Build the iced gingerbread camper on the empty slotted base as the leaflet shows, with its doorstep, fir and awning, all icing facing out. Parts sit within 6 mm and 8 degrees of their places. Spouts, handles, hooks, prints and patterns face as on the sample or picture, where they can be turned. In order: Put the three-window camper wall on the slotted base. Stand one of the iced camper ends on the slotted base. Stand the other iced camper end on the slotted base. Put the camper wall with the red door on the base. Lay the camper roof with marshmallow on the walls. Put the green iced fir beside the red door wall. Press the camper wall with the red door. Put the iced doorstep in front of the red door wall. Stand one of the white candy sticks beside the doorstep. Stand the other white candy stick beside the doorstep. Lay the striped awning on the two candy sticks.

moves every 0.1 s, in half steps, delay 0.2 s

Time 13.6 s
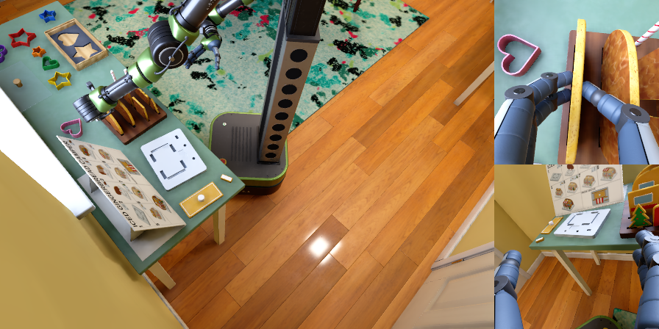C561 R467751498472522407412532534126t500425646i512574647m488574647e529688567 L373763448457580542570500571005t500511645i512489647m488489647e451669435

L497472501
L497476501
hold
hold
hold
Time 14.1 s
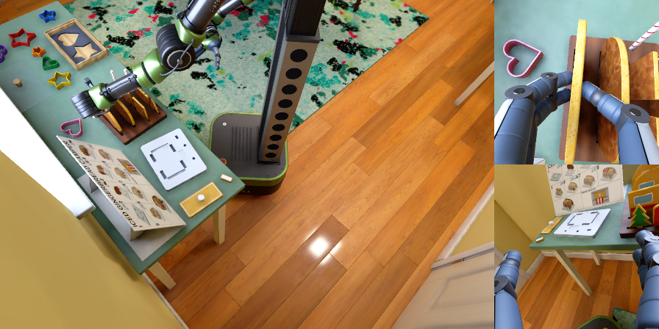C561 R467751498472522407412532534126t500425646i512574647m488574647e529688567 L373758448457580542570500571005t500511645i512489647m488489647e456673437

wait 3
L496504502
hold
L495506504
hold
L496504502
hold
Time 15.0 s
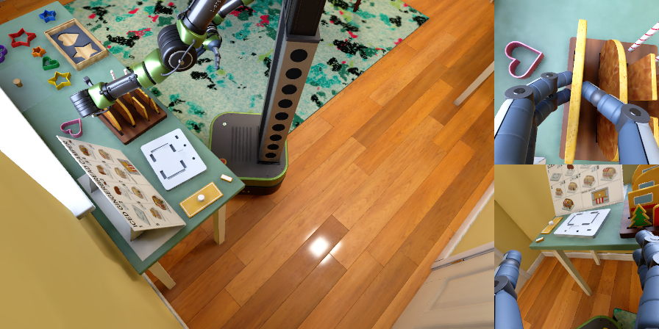C561 R467751498472522407412532534126t500425646i512574647m488574647e529688567 L373757448457580542570500571005t500511645i512489647m488489647e456674437

hold
L503488495497504505500
L513474489491508511500
L536466475481518521500
L558464460468528530500
L579464445459536538500
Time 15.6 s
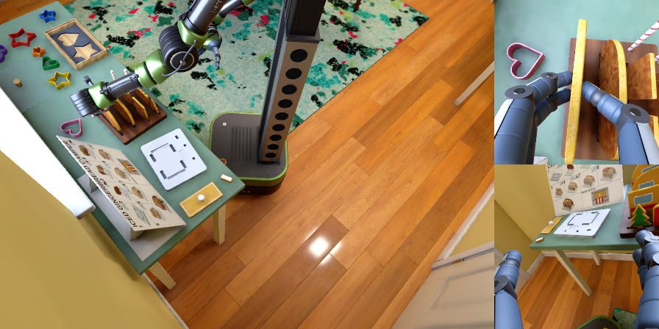C561 R467751498472522407412532534126t500425646i512574647m488574647e529688567 L374756447456580542571502570005t500511645i512489647m488489647e459675438

L591462433452540541500
L592458424449544542500
L590456419448548541500
L584458417446552536500t500488494i500511495m500511495
L579464421448556529500
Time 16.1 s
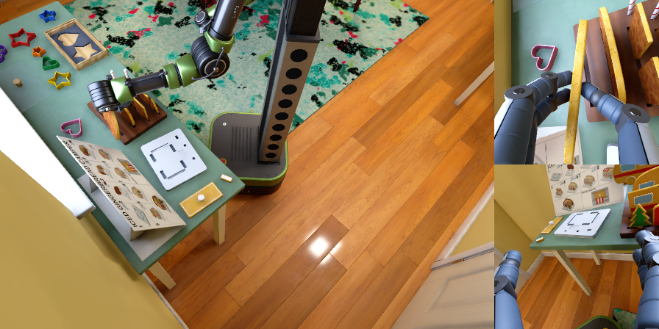C561 R467751498472522407412532534126t500425646i512574647m488574647e529688567 L388748436445577532580537547005t500511645i512489647m488489647e482686443

L572472429449562519500
L566484439452568511500
L557496450458572501500
L550506462463574492500
L543512470468574483500
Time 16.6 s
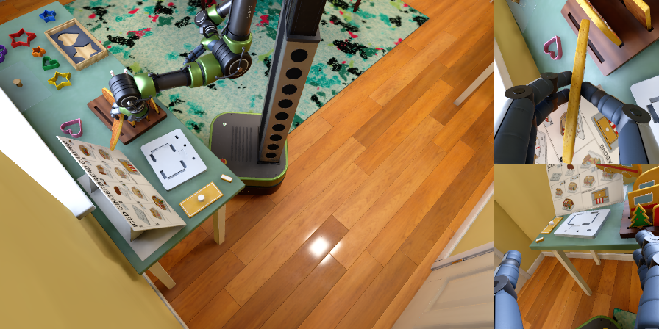C561 R467751498472522407412532534126t500425646i512574647m488574647e529688567 L404740420442576529579561498005t500511644i512489647m488489647e497690448

L539518477471574478500
L535520481474574473500
L533522484476574470500
L529520487478574466500
L527518486481574465500
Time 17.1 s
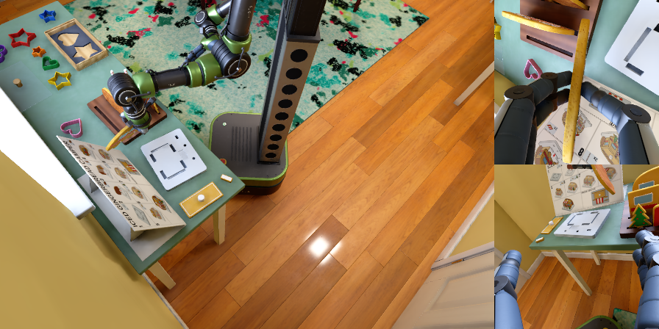C561 R467751498472522407412532534126t500425646i512574647m488574647e529688567 L415743414466588535569548446005t500511644i512489647m488489647e495689447

L523516485481574465500
L518516485480574467500
L514516485480574467500
L512514484479574469500
L509514485481574470500
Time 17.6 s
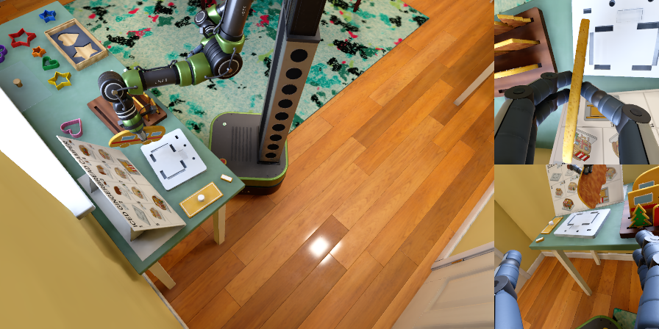C561 R467751498472522407412532534126t500425646i512574647m488574647e529688567 L421746411505595529541525412005t500511644i512489647m488489647e489688446

L509514485480576472500
L507514483480576474500
L507516483482576475500
L509516485484578476500
L509518485484578476500
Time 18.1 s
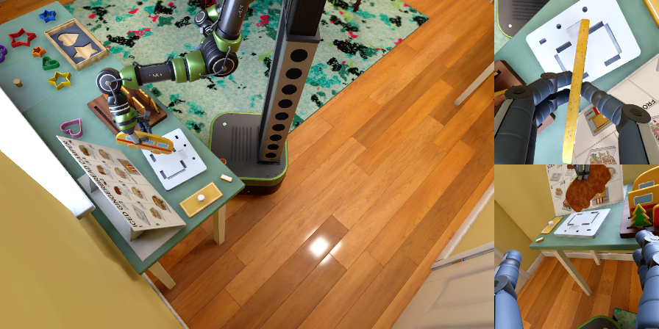C561 R467751498472522407412532534126t500425646i512574647m488574647e529688567 L424749406534594506494508401005t500511644i512489647m488489647e487688448

L509518485483578478500
L509520485483578481500t500489496i500512495m500512495
L508522486483572481500
L508528491486566485500
L506536494489552487500
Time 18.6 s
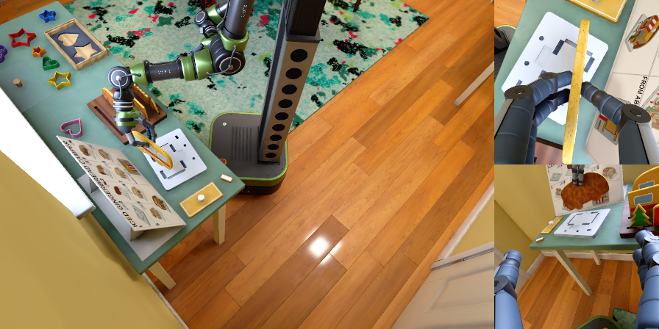C561 R467751498472522407412532534126t500425646i512574647m488574647e529688567 L427752402543586474445503417005t500511644i512489647m488489647e494689451

L504540498492538490500
L501532498
hold
hold
L498504503500502500500
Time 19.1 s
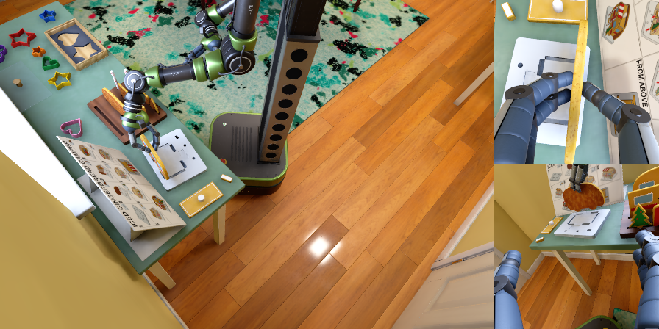C561 R467751498472522407412532534126t500425646i512574647m488574647e529688567 L428758400538580453420503441005t500512645i512490646m488490647e501690453

hold
L498502503
hold
L497502501
L497504501500498500500
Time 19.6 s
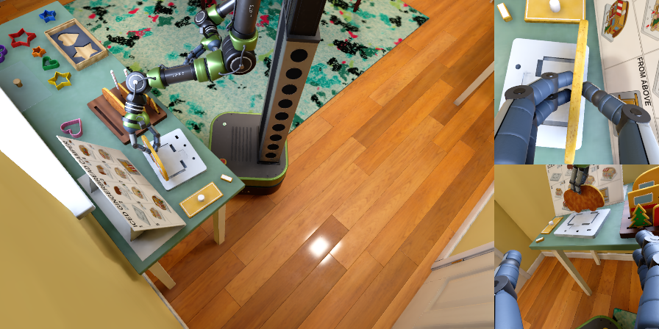C561 R467751498472522407412532534126t500425646i512574647m488574647e529688567 L428759400537580453419503442005t500512645i512490646m488490647e502690453

L498506499501498498500
L498508499
L498506499501498498500
hold
hold
hold
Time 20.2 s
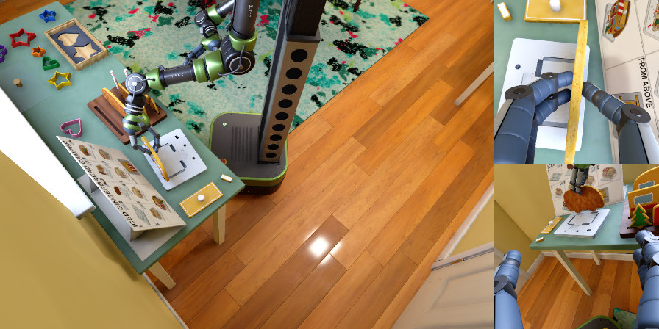C561 R467751498472522407412532534126t500425646i512574647m488574647e529688567 L428760399538580453419504441005t500512645i512490646m488490647e501690452

hold
hold
L498502503
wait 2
L501502503
L501504503
L501506503
hold
L498508503
L498510503
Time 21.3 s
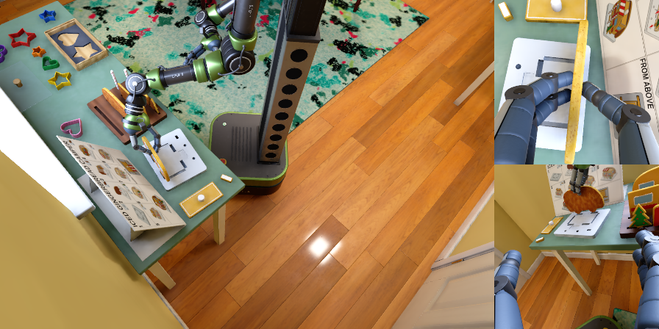C561 R467751498472522407412532534126t500425646i512574647m488574647e529688567 L429760399538580454419504441005t500512645i512490646m488490647e501690452

L498514503
L498514503
L498516503
L498502503
hold
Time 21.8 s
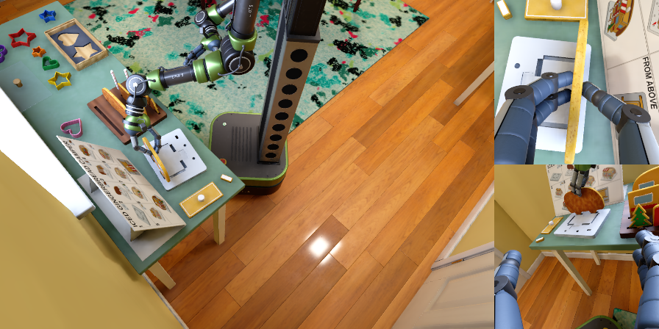C561 R467751498472522407412532534126t500425646i512574647m488574647e529688567 L429761399538580454419504441005t500512645i512490646m488490646e500690452

L499500502
hold
hold
hold
hold
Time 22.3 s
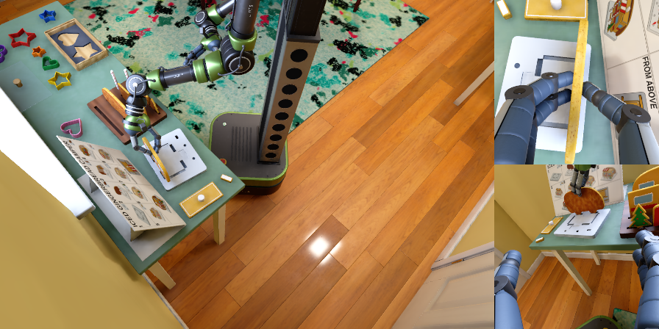C561 R467751498472522407412532534126t500425646i512574647m488574647e529688567 L429761399538580454419504441005t500512645i512490646m488490646e501690452

L496502502
hold
L493504500
hold
L496506500
hold
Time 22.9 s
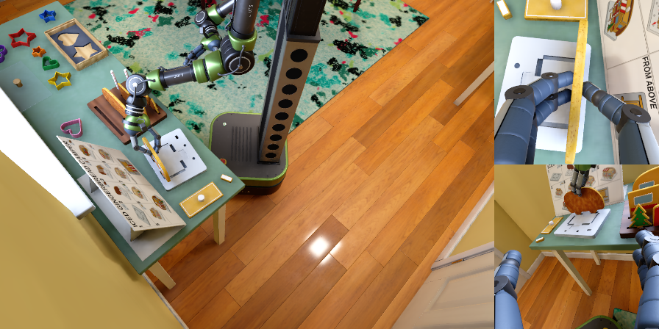C561 R467751498472522407412532534126t500425646i512574647m488574647e529688567 L429761399538580454419504441005t500512645i512490646m488490646e500690452

L499508502
L499510502
L498512503
L498514503
L498514503
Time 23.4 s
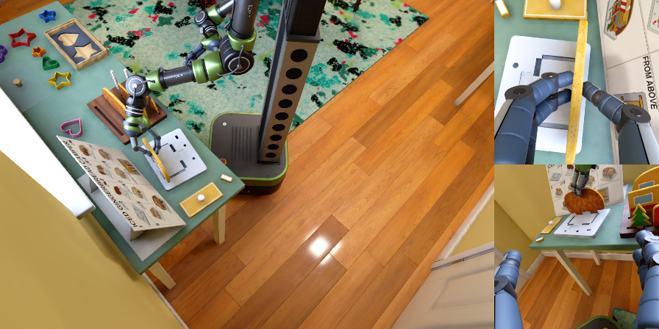C561 R467751498472522407412532534126t500425646i512574647m488574647e529688567 L428762399538580454419504441005t500512645i512490646m488490646e500690452

L498514503
hold
hold
hold
Lt500491497i500508497m500508497
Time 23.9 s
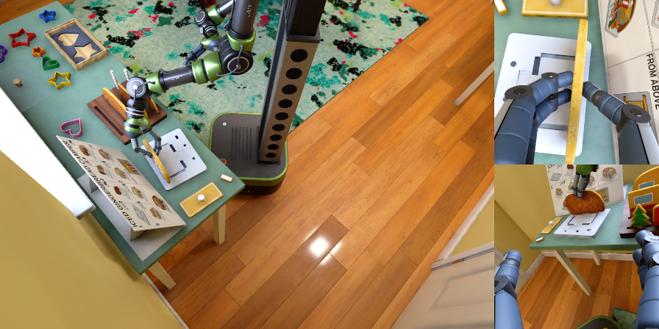C561 R467751498472522407412532534126t500425646i512574647m488574647e529688567 L428764399538580454419504441005t500512645i512490646m488490646e499690452

Lt500497499i500503499m500503499
Lt500501500i500499500m500499500
Lt500502500i500498500m500498500
Lt500503500i500497500m500497500
Lt500504500i500496500m500496500
Lt500511500i500489500m500489500
Lt500509500
hold
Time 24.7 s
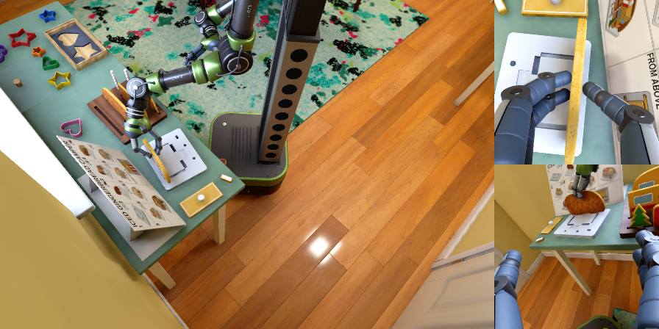C561 R467751498472522407412532534126t500425646i512574647m488574647e529688567 L428764399538580454419504441014t500516645i512486647m488486647e499690452

hold
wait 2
L496500502
L494490506
L491474511
L487450518
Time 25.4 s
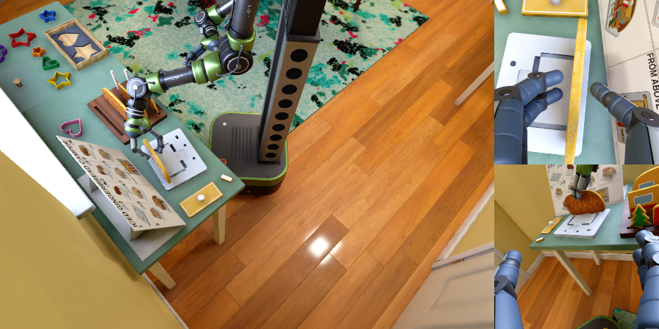C561 R467751498472522407412532534126t500425646i512574647m488574647e529688567 L428764399538580454419504441031t500524645i512477647m488477647e499690452

L480434530502500504500
L469436556513496517500
L458452587526494531500
L450472612535492544500
L445486623539492551500
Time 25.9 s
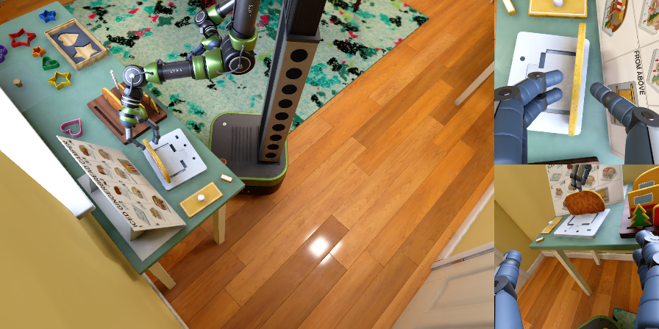C561 R467751498472522407412532534126t500425646i512574647m488574647e529688567 L425754405535583457420502440031t500524645i512476647m488477647e501690453

L445494628542492555500
L444496630545492557500
L445498632545492557500
L446498633547490558500
L446502633548490556500
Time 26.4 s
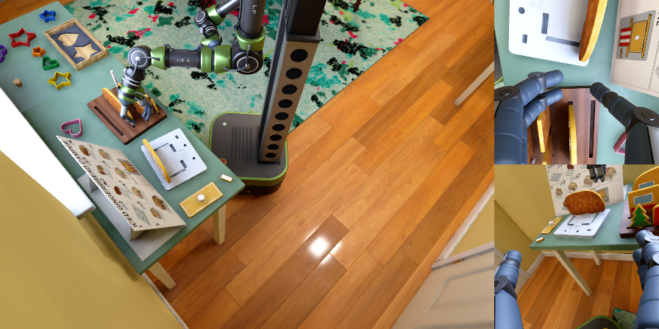C561 R467751498472522407412532534126t500425646i512574647m488574647e529688567 L414751429503598483424491435031t500524645i512476647m488477647e509690454

L447506632548492556500
L446510626546492555500
L447514620546492553500
L448522607541494545500
L453532591536496538500
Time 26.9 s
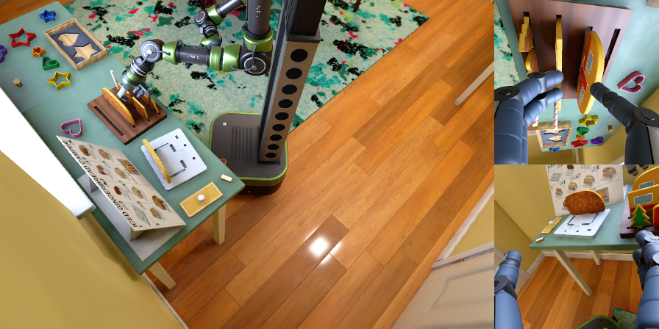C561 R467751498472522407412532534126t500425646i512574647m488574647e529688567 L403751456466593512433485427031t500524645i512476647m488477647e516690453

L459544569526498527500
L470550547516500516500
L481542528
hold
hold
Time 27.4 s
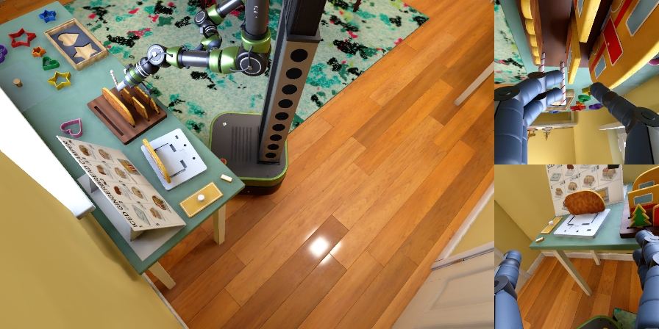C561 R467751498472522407412532534126t500425646i512574647m488574647e529688567 L394757471446580528438486422031t500524645i512476647m488477647e514690452

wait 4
L497506501
hold
hold
hold
L494520506t500496500i500504500m500505500
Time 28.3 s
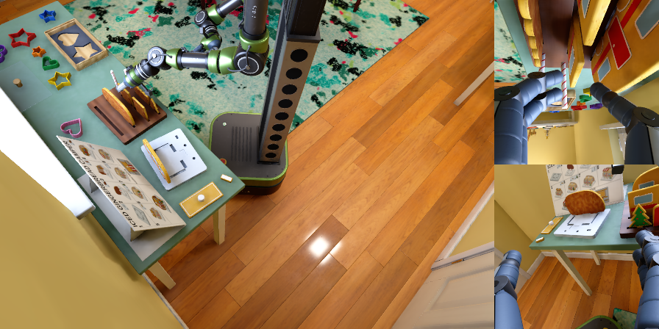C561 R467751498472522407412532534126t500425646i512574647m488574647e529688567 L393759472446579529438486423031t500524645i512476647m488477647e512690452

L490536508t500495500i500505500
L487550511502500501500i500505500m500505500
L485552510t500495500i500505500m500505500
L485546510t500495500i500505500m500505500
L489536507t500495500i500505500m500505500
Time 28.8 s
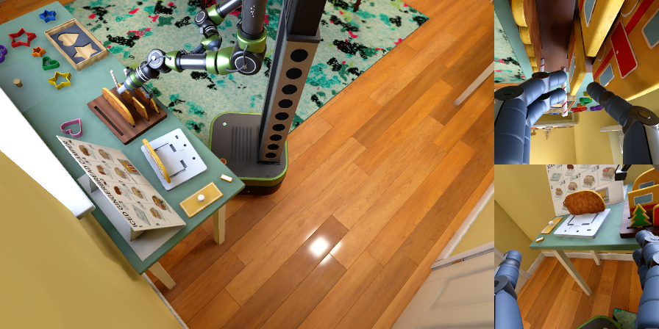C561 R467751498472522407412532534126t500425646i512574647m488574647e529688567 L392764473446579529438486422022t500520645i512481647m488481647e510690453

L491522507t500495500i500505500m500505500
Lt500495500i500505500m500505500
Lt500495500i500505500m500505500
Lt500495500i500505500m500506500
Lt500501500i500506500m500501500
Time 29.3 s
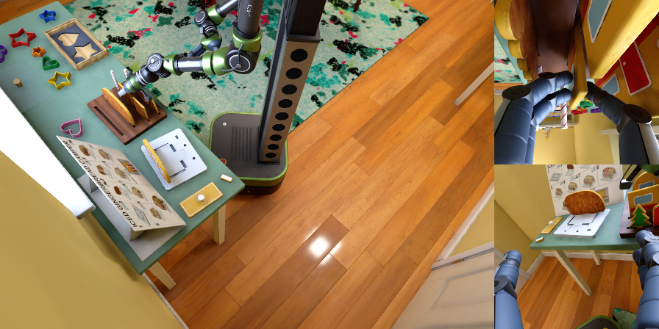C561 R467751498472522407412532534126t500425646i512574647m488574647e529688567 L391769474445578530438486422008t500513645i512488647m488488647e505690454

Lt500497499i500503499m500503499
Lt500492496i500505497m500505497
Lt500487494i500506496m500508496
L499500502i500507496
L499494502i500508497m500508497
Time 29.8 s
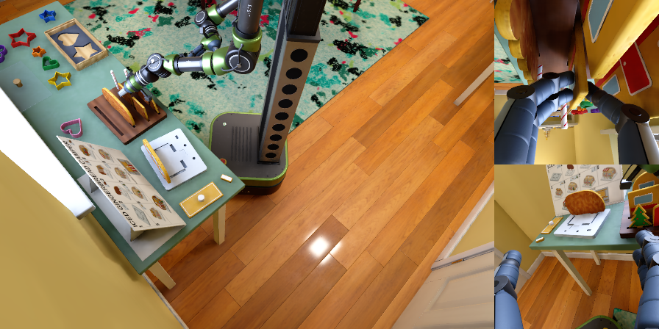C561 R467751498472522407412532534126t500425646i512574647m488574647e529688567 L391769474446578530438486422005t500512645i512490647m488490647e505690454

L499486502t500490496
L499480502
L497476501
L499476502
L496482502
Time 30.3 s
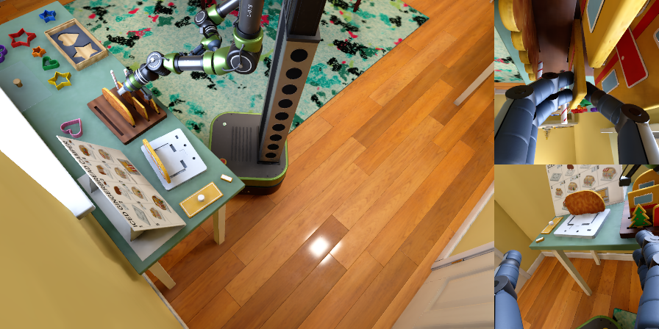C561 R467751498472522407412532534126t500425646i512574647m488574647e529688567 L391766473446578530438487422004t500511645i512490646m488490647e506690454

hold
hold
hold
hold
L499476506500496500500i500509496m500510496
L500446512500490500500
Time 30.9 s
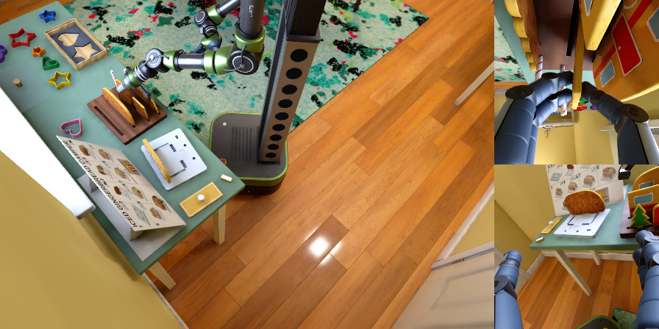C561 R467751498472522407412532534126t500425646i512574647m488574647e529688567 L391763473446578530438486422003t500510645i512490647m488490647e508690453

L509412520504478500500
L526394523507466500500
L549394504507452500500
L570406476504444500500
L583432442500438500500
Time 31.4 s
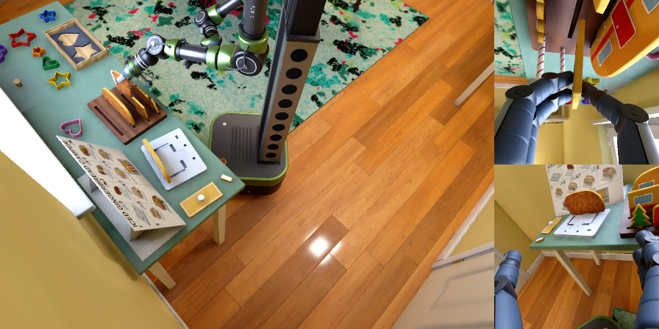C561 R467751498472522407412532534126t500425646i512574647m488574647e529688567 L393749476442578524449488415003t500510645i512490647m488490647e511690452

L588454418499438502500
L587478400497436501500
L585496392499438502500
L580518389500438500500
L574538388503438499500
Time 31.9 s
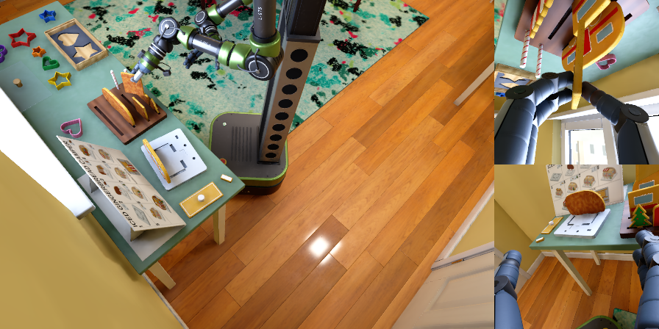C561 R467751498472522407412532534126t500425646i512574647m488574647e529688567 L409737462436577499487489401003t500510645i512490647m488490647e522689447

L567558391505440499500
L561572394505442499500
L553580394509446501500
L548582396511448502500
L542582406512454503500
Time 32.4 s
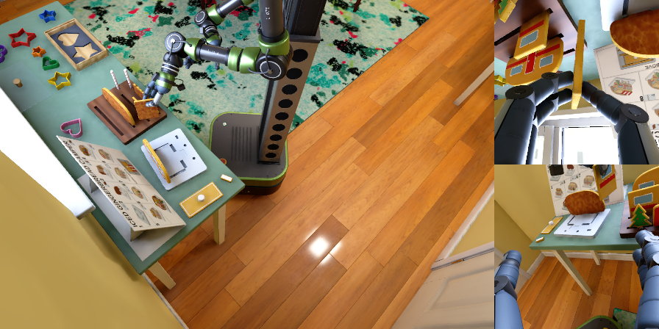C561 R467751498472522407412532534126t500425646i512574647m488574647e529688567 L424746439441578477528492404003t500510645i512490647m488490647e530687446

L534578420512460503500
L524572444508472502500
L514562464506482501500
L507542483
L503524495t500492497
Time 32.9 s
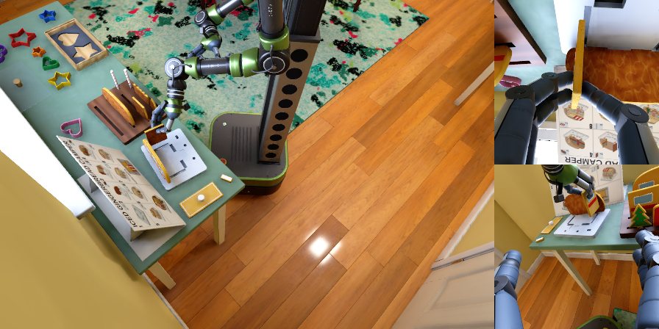C561 R467751498472522407412532534126t500425646i512574647m488574647e529688567 L431761422448579467553500415003t500510645i512490647m488490647e530687452

hold
hold
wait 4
L498500503
hold
hold
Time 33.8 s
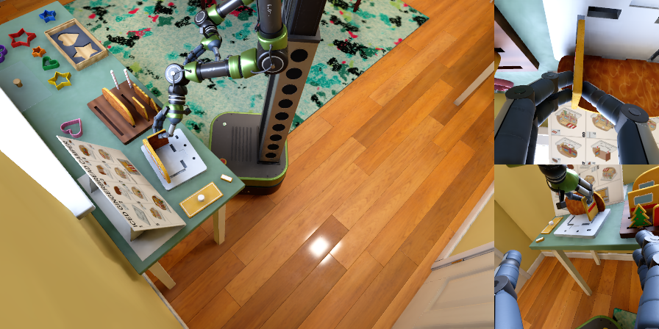C561 R467751498472522407412532534126t500425646i512574647m488574647e529688567 L432765420449579467555501417003t500510645i512490647m488490647e529688453

L498502503
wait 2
L496504502
L495508501497498501500
L493510500
L493510500
hold
